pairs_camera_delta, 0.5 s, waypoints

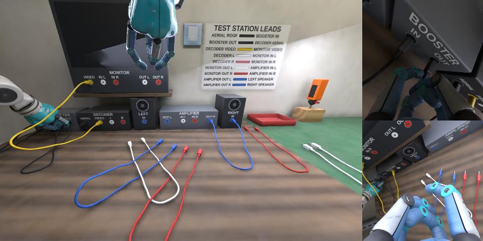R -70 -129 281, -26 50 83, 30 85 -43, 0, tips 0 17 96, 15 0 123, 0 -16 70, -15 0 123. L -494 26 507, -3 50 86, -3 -86 50, 0, tips 0 -17 96, 4 0 118, 0 16 69, -4 0 118. Base. Head 0 20. Camera 1059, 0 -94 -35

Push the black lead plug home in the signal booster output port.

R: position x=+0 y=+0 z=+0 thumb thumb_x=+0 thumb_y=+7 thumb_z=-11 index index_x=+0 index_y=+0 index_z=+0 middle middle_x=+0 middle_y=-1 middle_z=+9 ring ring_x=+0 ring_y=+0 ring_z=+0 | L: position x=-1 y=-3 z=-1 rotation rx=+0.3 ry=+0.0 rz=-0.1 thumb thumb_x=+0 thumb_y=-6 thumb_z=-11 index index_x=+11 index_y=+0 index_z=+5 middle middle_x=+0 middle_y=+1 middle_z=+9 ring ring_x=-11 ring_y=+0 ring_z=+5 | base forward=+0 left=+0 turn_left=+0.0
